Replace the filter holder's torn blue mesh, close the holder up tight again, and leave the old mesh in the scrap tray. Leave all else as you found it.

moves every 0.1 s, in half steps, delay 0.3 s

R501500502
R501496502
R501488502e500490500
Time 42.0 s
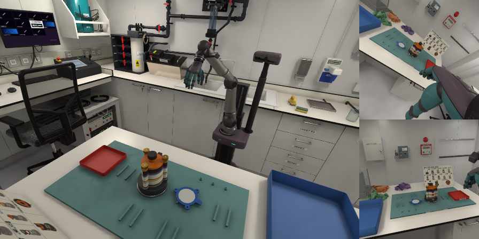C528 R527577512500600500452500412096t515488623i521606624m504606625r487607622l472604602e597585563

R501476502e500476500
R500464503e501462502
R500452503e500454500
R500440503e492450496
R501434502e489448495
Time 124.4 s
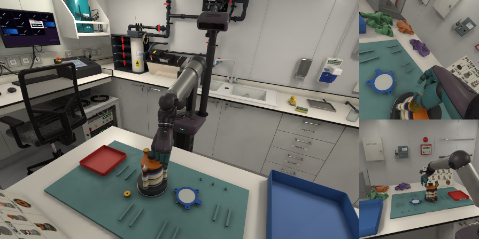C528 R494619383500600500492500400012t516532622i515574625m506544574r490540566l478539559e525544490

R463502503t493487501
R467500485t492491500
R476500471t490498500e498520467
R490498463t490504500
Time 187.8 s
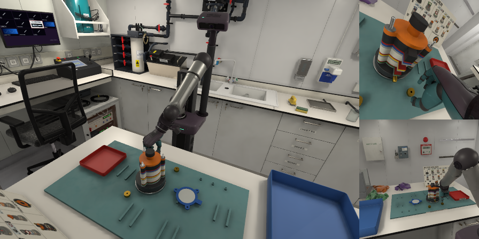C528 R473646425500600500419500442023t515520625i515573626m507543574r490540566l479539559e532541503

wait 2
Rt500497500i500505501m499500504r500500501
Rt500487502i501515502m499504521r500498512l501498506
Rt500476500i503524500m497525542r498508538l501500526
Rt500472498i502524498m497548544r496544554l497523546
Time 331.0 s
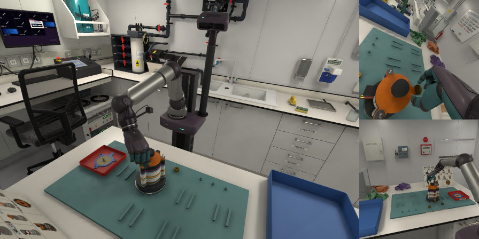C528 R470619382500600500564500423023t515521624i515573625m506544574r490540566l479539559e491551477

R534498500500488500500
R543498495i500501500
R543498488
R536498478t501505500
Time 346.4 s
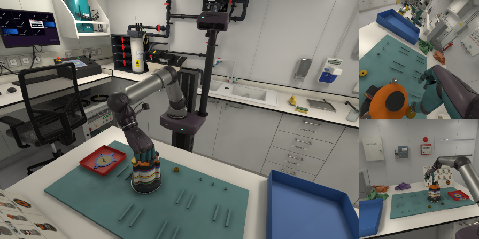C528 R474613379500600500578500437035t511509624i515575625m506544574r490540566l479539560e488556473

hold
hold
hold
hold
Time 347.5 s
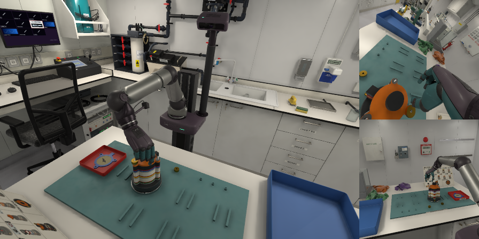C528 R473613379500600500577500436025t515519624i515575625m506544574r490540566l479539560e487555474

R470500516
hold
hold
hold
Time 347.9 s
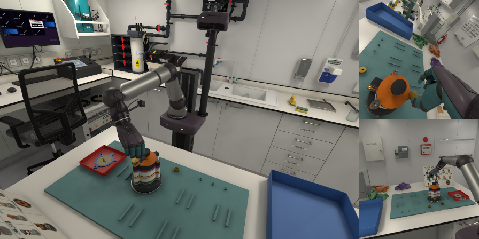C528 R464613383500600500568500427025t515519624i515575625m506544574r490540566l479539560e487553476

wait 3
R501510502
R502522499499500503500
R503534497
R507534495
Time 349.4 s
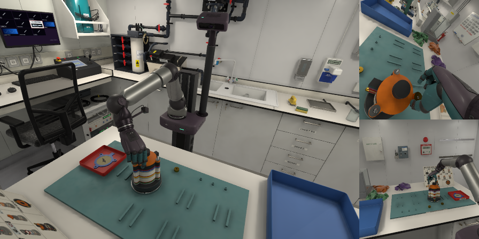C528 R467619382499600500566501425033t514511625i515575625m506544574r490540566l479539560e489553476

R467498470t490513499
R451498489t492507499
R450498510t498498500
R457496527t501494500
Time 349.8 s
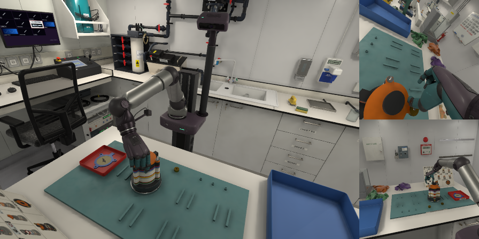C528 R470619375499600500566501425023t521521624i515575625m506544574r490540566l479539560e489557472

R470498539t502493501e497482516
R483498545
R501498547
R517498540
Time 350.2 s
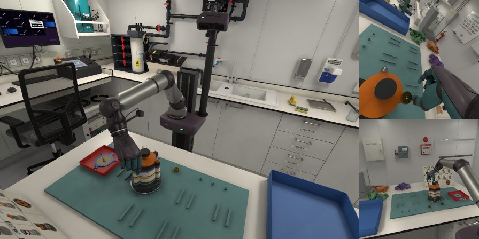C528 R463619374499600500566500425021t514523624i515575625m506544574r490540566l479539560e484560470

R531498527
R542498510
R544498492
R540498481
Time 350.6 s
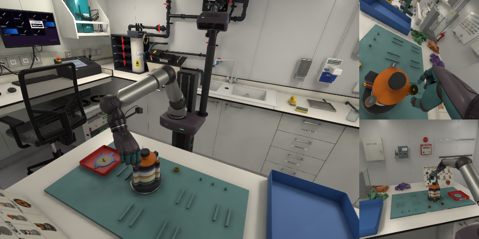C528 R461619381499600500566500425025t515519624i515575625m506544574r490540566l479539560e486555474

R530498472
R521500464t500508499
R506500459t498512499
R490500457t495515498
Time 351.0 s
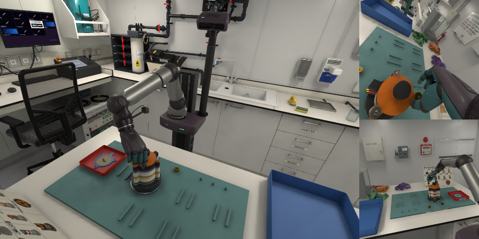C528 R468619381499600500566501425032t515512625i515575625m506544574r490540566l479539560e489553476

R466498468t491513498
R449500485t489508499
R448498509t495501500
R457496527t500495501
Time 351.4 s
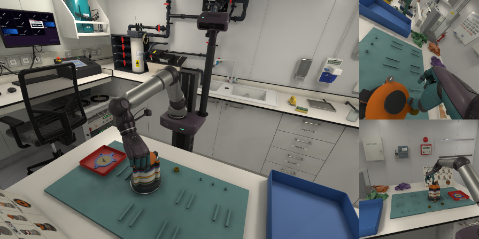C528 R470619375499600500566501425026t523518624i515575625m506544574r490540566l479539560e489557472

R470496539t502494501
R483498545
R501500547e516468526
R516498541e524468525
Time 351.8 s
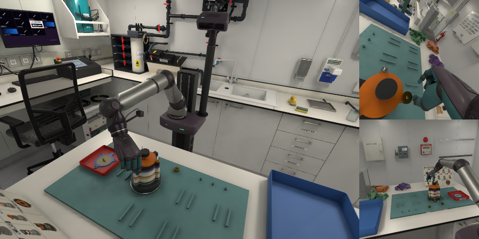C528 R463619374499600500566500425020t512525623i515575625m506544574r490540566l479539560e484560470

R531498527
R542498510
R542500493
R540500483
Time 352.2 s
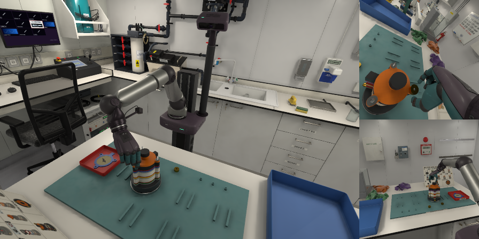C528 R461619381499600500566500425024t515520624i515575625m506544574r490540566l479539560e486555474

R530498472t501503500
R521498464t501507500
R503498458t499509499
R488498457t496512499
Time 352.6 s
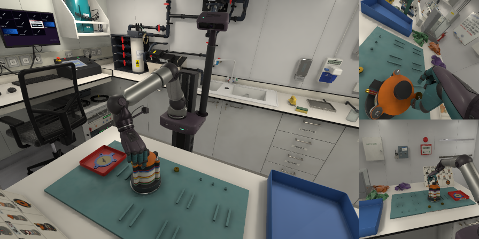C528 R467619381499600500566501425031t515514625i515575625m506544574r490540566l479539560e489553476

R466498468t492511499
R450500487t489507499
R448500509t492501499
R455498528t497498500
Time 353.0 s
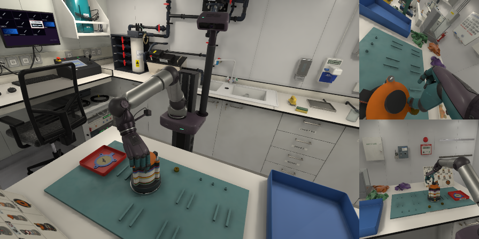C528 R470619375499600500566501425026t524518624i515575625m506544574r490540566l479539560e489557471

R472496538t501495501
R483498545t503495501
R500498545t503496501
R516498541
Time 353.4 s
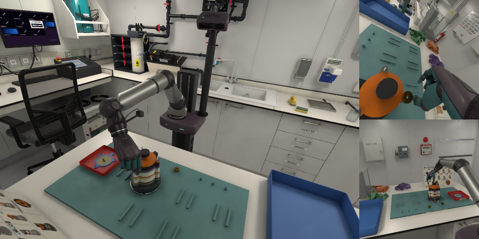C528 R462619374499600500566500425019t512525623i515575625m506544574r490540566l479539560e484560470

R531498527e529476519
R542498510
R544500492
R540498483
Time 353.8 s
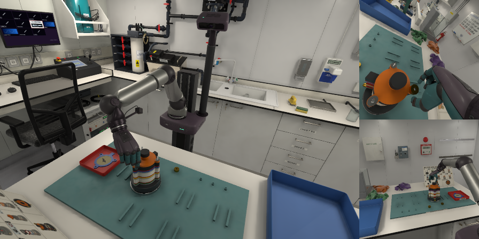C528 R461619381499600500566500425025t515520624i515575625m506544574r490540566l479539560e485555475

R528498472
R517498466t499504499
R502500461t498507499
R486500458t495508499
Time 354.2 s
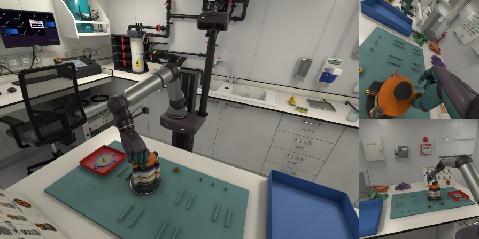C528 R468619381499600500566501425029t516516625i515575625m506544574r490540566l479539560e489553476

R465498470t492507499
R450498487t489504499
R446500510t492499499
R455498528t497497500
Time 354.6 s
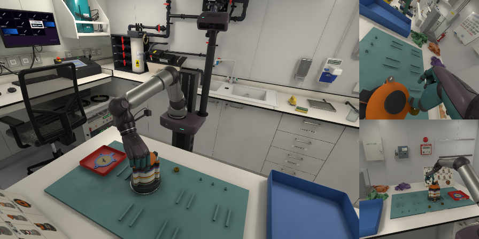C528 R470619375499600500566501425025t523519624i515575625m506544574r490540566l479539560e489557471

R470498539t502496501
R483498545
R500498545t503498501
R512498543
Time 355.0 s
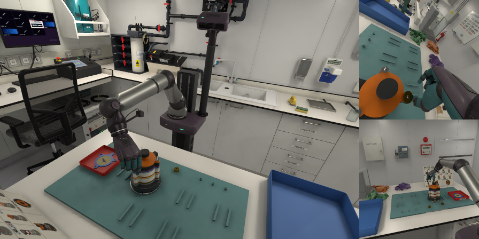C528 R462619374499600500566500425021t511523623i515575625m506544574r490540566l479539560e484560470

R514498531
hold
hold
hold
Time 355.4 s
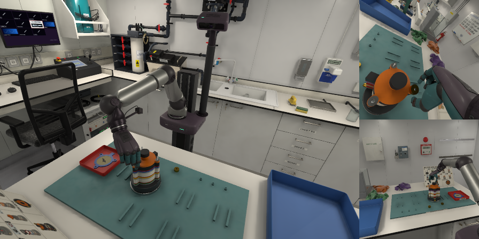C528 R461619381499600500566500425025t515520624i515575625m506544574r490540566l479539560e485555475

hold
hold
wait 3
R501496502
R501480502
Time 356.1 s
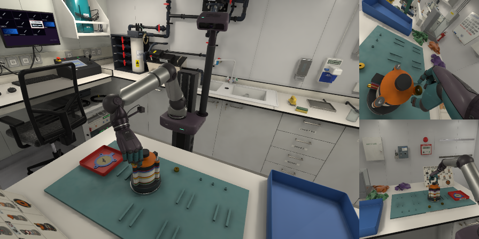C528 R463619383499600500566500425025t515520624i515575625m506544574r490540566l479539560e486553476

R504460505500502500500
R517430517500504500500e520478520
R541414534500506500500t501501500e539460541
R578438560499510498500t501500500
R611478584499514498500t500501500
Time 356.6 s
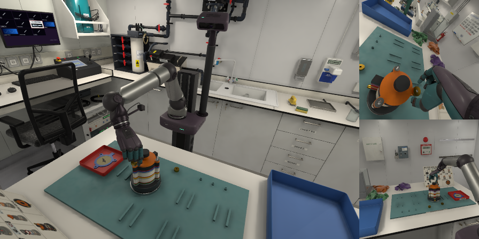C528 R463616383499600500566501425025t515520624i515575625m506544574r490540566l479539560e486553477

R632514600499518498500t499500500i500499500
R638534606500520500500t500501500i499500500
R635554603502518499500t500505499i500496500m500500499r500500499l500500499
R625578598502516499500t501500500i500499500m499500500r500499500l500501500
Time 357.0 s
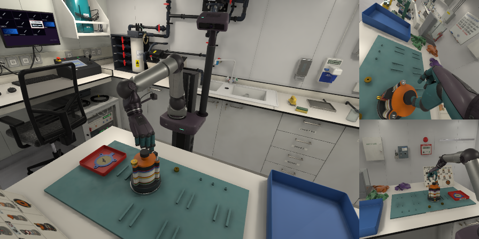C528 R476607392500600499561500421024t515520624i515575625m506544574r490540566l479539560e495543487

R601610580502512499500t500499500r500500501
R571638559500510500500r500500501l500500501
R541654536e507512461
R518652519m501500500
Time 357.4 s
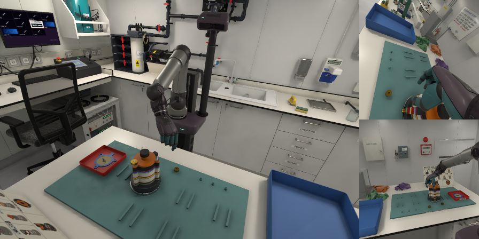C528 R498617408500600500553500415021t515522624i515573625m506544574r490540566l479539559e504534507

R504626509
R498590505
R498548505
R500520504
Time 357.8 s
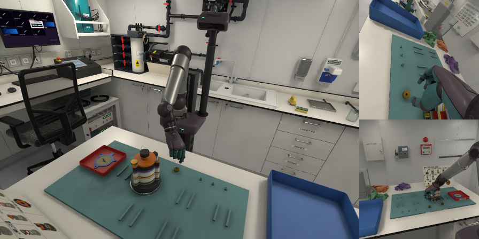C528 R506641413500600500550500413023t515520624i515573625m506544574r490540566l478539560e505535504

hold
hold
hold
hold
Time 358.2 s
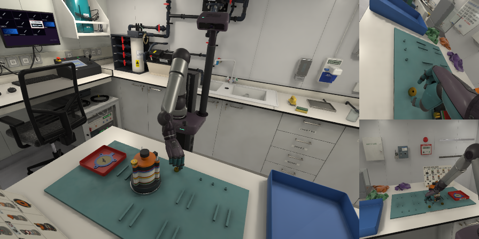C528 R505650414500600500550500413023t515520624i515573625m507544574r490540566l478539560e503537498

hold
R497512503t500503500i500498500r500500499l500500499
R497526503t500508499i500494499m500500498r500500498l501500498
R496536506t500502500i500499500m499500500r500500499l501500500
R497536503t500506499i500494499m500500498r500500499l500500499
R498524505t500507501i500492501m500500501r500500501l500500501
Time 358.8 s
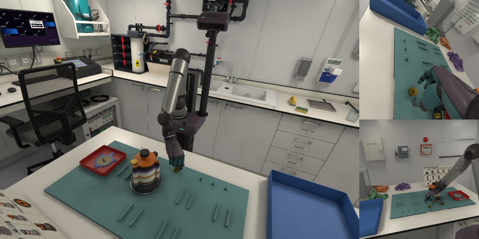C528 R505651414500600500550500413021t515522624i515572625m507544574r490540566l478539560e503537497

R499512503t500501500i500499500
Rt501505499i501496499m500500499r500500499l500500499
Rt501510497i502491497m500500497r500500497l501500497
Rt501511497i501490497
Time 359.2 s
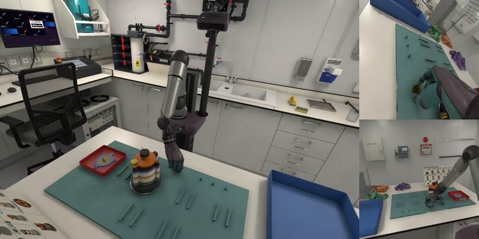C528 R505657414500600500550500413012t515528624i515566625m507544573r490540565l479539559e502539493

Rt501512497i501489497m500500497r500500497l501501497
Rt501512497i501489497m500500497r500500497
Rm500500497l500500498
Rm500500497r500500497l500500498
Rm500500497l500500498
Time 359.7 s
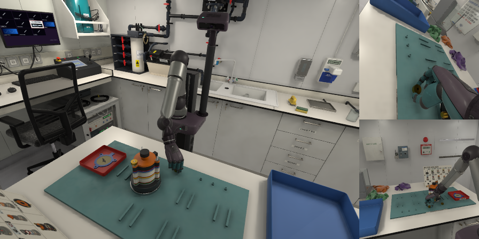C528 R505657414500600500550500413010t515530624i516565624m507544570r490540563l479539556e501539493

hold
Rm500500497r500501498l500501498
hold
R499496503
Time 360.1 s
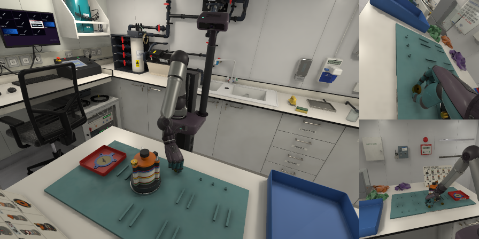C528 R505657414500600500550500413010t515530624i516565624m507544567r490540559l479540554e501539493

R499484503m500501499r499501499l500501499
R499464503
R499426503
R499392503r500501499
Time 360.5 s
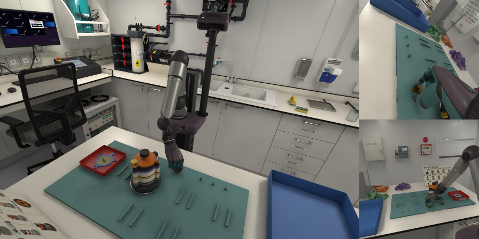C528 R505657414500600500550500413010t515530624i516565624m507544564r490541557l478541552e501539493

R495362498
R486346490
R470346471e513486546
R451354450503504501500
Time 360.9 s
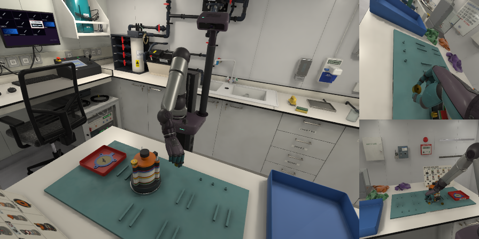C528 R505645414500600499550499413010t515530624i516565625m507545563r490542556l478542551e503536500

R429374426503506501500
R415396410500506500500
R408420404500506500500
R413442411500506500500
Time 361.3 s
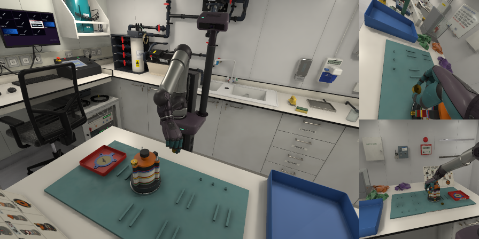C528 R500620408500600500549500413010t515530624i516565625m507545563r490542556l478542551e505533509

R437476436
R462504463
R484514487
hold
